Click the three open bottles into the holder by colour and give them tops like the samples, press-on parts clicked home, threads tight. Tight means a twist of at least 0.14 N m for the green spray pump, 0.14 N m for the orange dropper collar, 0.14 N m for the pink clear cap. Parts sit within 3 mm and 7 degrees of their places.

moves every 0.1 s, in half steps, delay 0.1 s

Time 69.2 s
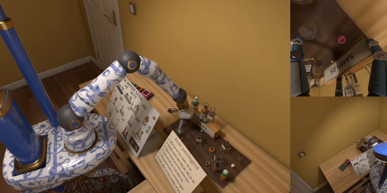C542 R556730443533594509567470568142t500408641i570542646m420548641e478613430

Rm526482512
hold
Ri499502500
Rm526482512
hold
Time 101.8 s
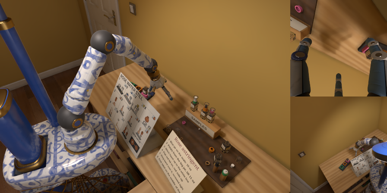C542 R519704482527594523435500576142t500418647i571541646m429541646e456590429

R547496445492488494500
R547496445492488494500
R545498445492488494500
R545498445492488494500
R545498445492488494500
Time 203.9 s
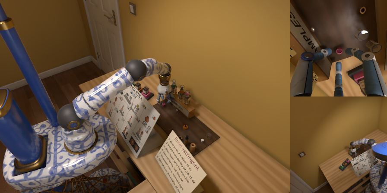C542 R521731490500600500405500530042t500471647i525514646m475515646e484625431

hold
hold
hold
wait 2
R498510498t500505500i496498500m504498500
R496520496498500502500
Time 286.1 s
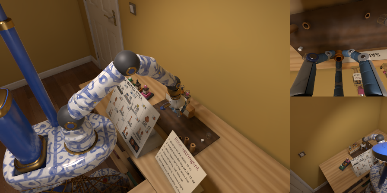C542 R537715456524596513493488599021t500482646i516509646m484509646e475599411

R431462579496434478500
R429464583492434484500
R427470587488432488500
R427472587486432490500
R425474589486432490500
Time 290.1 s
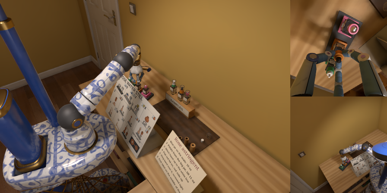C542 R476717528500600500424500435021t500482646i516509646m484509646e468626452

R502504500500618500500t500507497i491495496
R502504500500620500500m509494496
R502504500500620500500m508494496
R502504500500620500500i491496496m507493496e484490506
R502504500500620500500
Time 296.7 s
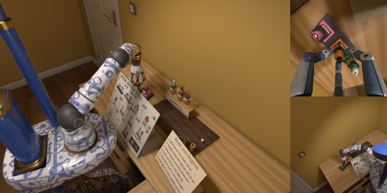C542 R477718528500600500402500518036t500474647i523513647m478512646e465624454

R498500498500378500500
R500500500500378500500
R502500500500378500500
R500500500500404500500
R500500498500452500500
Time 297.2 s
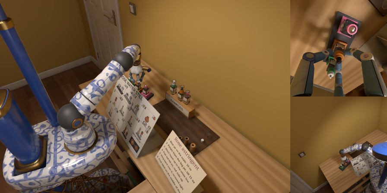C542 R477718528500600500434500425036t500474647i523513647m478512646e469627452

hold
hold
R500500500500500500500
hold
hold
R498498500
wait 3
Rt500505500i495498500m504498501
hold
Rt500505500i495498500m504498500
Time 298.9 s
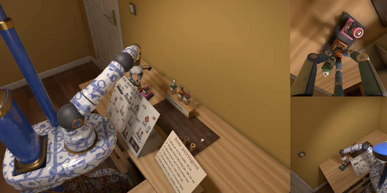C542 R477718528500600500438500421022t500481647i516509647m483510647e469627451

Rt500507496i492495495m510494495
Rt500507497
R500500500500526500500
R500502500500572500500e494496504
R500502500500608500500i492496496
R500504500500620500500
R500504500500622500500t500508497i490495495m509493495
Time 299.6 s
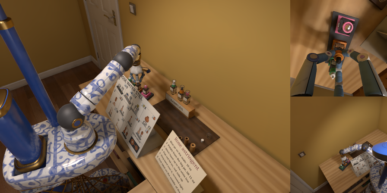C542 R476718528500600500406500465021t500482646i516509647m484510647e467625453

R500504500500624500500i488495495m510492495
R500504500500622500500t500509496i488495494
R500504500500622500500
R500504500500622500500
R502504500500622500500m510492495
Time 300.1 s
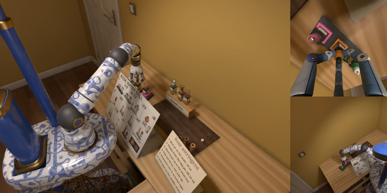C542 R476718528500600500426500568021t500482646i516509646m484510646e461622455

R502504500500622500500
R502502500500622500500
R502504500502622500500
R502504500502622500500e484496510
R502504500500622500500
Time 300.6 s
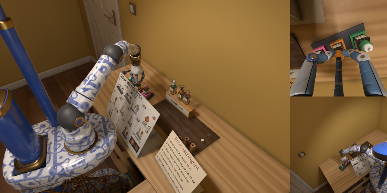C542 R476718528500600500527500596021t500482646i516509646m484510646e456619458

R502504500500622500500
R502504500500622500500
R502504500500624500500
R502504500500622500500
R502504500500622500500
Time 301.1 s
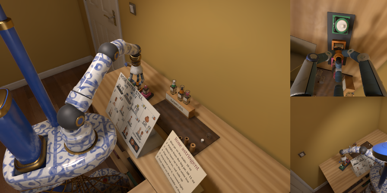C542 R477718528500600500598500520021t500482646i516509646m484509646e449618461

R500504500502622500500
R502504498500622500500
R502504498500622500500
R502504500500624500500
R500504500500622500500
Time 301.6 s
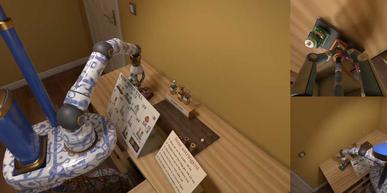C542 R477719528500600500562500422021t500482646i516509646m483509646e443618464

R500504498500622500500
R500504498500596500500
R500504498500550500500
Ri489496495m510492494
hold
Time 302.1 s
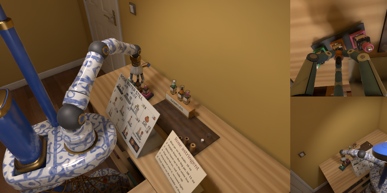C542 R477719528500600501490501401021t500482646i516509646m483509647e438619466

hold
hold
hold
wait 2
R502504500498500500500t500505498i495497498m506496498
R500502500t500501500i499500500m501500500
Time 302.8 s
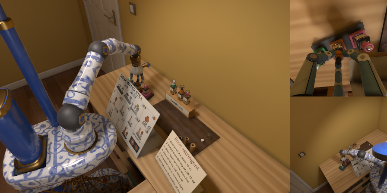C542 R477719528500600501490501401021t500482646i515510646m483509646e438619466

Rt500499500i501500500m499500500
Rt500498500i501501500m499500500
Rt500497500i502501500m498500500
R500502498t500497500i502501500m498501500
Rt500495500i505503500m495503500
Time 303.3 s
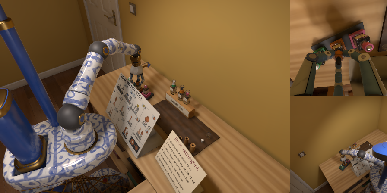C542 R477719528500600500490500401026t500479647i517511646m481510647e438619466

Rm497503500
Rt500497500
hold
Rt500499500i501500500
hold
R500498500500474500500
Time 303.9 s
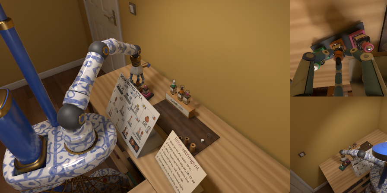C542 R477719528500600500490500401036t500474647i522513646m477513647e438619466

R500498500500428500500
R500496500500392500500
R500496500500380500500
R500498500500380500500
R500500500500380500500
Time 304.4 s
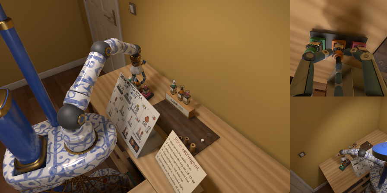C542 R477718528500600500562500421036t500474647i522513646m477513647e443618463

R500498500500380500500
R500498500500378500500
R500500500500378500500
R500500500500380500500
R500500500500406500500
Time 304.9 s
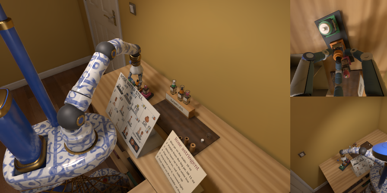C542 R477719528500600500598500519036t500474647i522513646m477513647e450618460

R500500498500452500500
hold
R500498500
hold
hold
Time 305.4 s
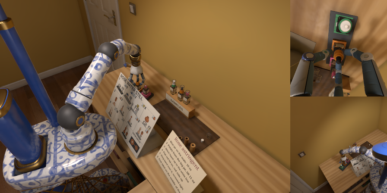C542 R477718528500600500587500549036t500474647i522513646m477513647e451618460

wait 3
Rt500505500i496498500m505497500
hold
Rt500505500i496498500m505497500
Rt500505500i496497500m505497500
Rt500505500i496497500m505497500
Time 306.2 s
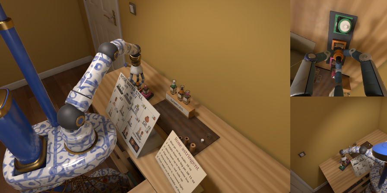C542 R477718528500600500588500548026t500479647i519511646m482510647e451618460

Rt500500499m505497500
Rt500504498i496498498m505497497
Rt500512495i487493493m514492492
Rt500519491i479488487m522487485
Rt500520490i477487485m524486484
R500500500500526500500
R500502500500572500500
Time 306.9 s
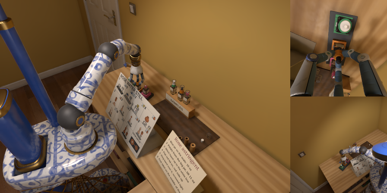C542 R477719528500600500588500547020t500481646i516509646m485509646e451618460

R500504500500606500500i478487486e486500506
R500506500502618500500
R500506500502602500500
R500506500500568500500
R500506500500542500500
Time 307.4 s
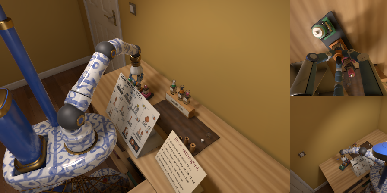C542 R477719528500600501593500463020t500482646i516509646m485509646e446618462

R500506500500532500500
R500506502500530500500
R502506502500530500500
R502506500500530500500i477489486m521484485
R502506502500530500500
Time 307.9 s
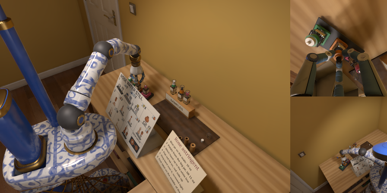C542 R477719528500600501578500437020t500482646i517508646m486510646e445618463

R502506502500532500500
R500506502500532500500
R502506502500532500500i476491486m520482486
R502506502500530500500
R502506502500530500500i475492486m518480486
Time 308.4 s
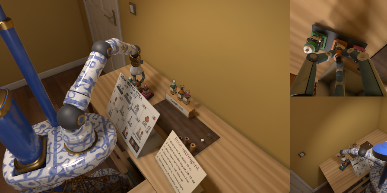C542 R477719528500600501557500418020t500482646i517507645m487511646e443618464

R502506500498532500500
R502506500498532500500i474493486m518479486
R502506500500532500500
R502506500500526500500
Ri473495486m517477486
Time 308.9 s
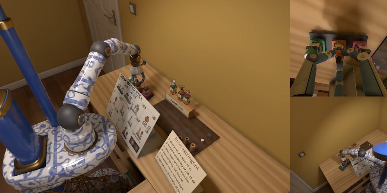C542 R477719528501600501533500406020t500482646i518506645m488512646e441618464

hold
Ri472497486m515475486
hold
Rt501519491i472498486m515474485
hold
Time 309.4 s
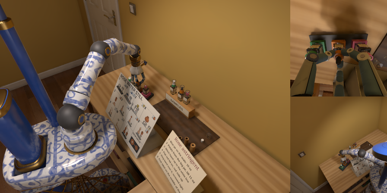C542 R477719528501600500530500405020t500482646i517506645m487512646e441618465

Rt501519491i472499486m515473485
hold
Rt500510496i486497494m509486493
R500506500t500501500i500500501m501500500
Rt500499500i501501500m500501500
Rt500499500i502502500m499500500
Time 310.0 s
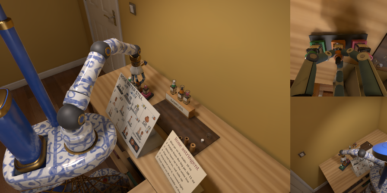C542 R477719528501600500530500405022t500480647i518505646m486514646e441619465

Rt500498500m498500500
Rt500497500i502502500m498500500
Rt500497499i502502500m497500499
Rt500499499
Rm499500500
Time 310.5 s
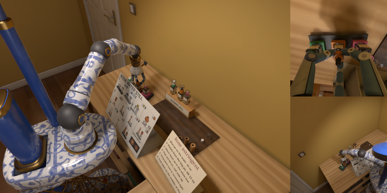C542 R477720528501600500530500405028t500477646i520508645m484514646e441619465

Ri502501500
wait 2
R500498500i500500501
R500494500i499500500
Ri499500500m498500500
Rt500499500i499502500m497499500
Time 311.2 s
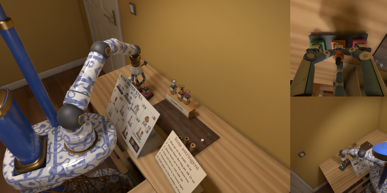C542 R477719528501600500530500405030t500477646i521509645m483514646e441619465

Rt500499501i500502501
Ri500502501m498499500
Ri500502501
Rm499499500
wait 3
Rt500506500i496498500m504497500
hold
Rt500506500i495497500
